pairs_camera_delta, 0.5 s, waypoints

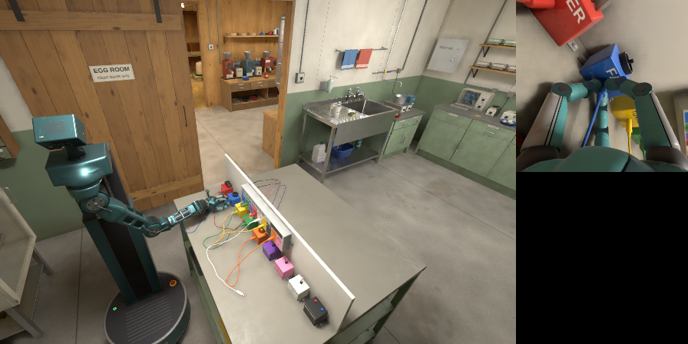R -205 197 1583, 84 -5 54, 54 0 -84, 8, tips 0 -11 150, 12 7 150, -10 6 150. Base. Camera 1943, 3 -83 -56

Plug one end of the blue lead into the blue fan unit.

position x=+2 y=-1 z=+1 rotation rx=+0.0 ry=+0.1 rz=-0.1 grip=+5 thumb thumb_x=+0 thumb_y=-2 thumb_z=-1 index index_x=+2 index_y=+2 index_z=+0 middle middle_x=-2 middle_y=+1 middle_z=-1 | base forward=+0 left=+0 turn_left=+0.0
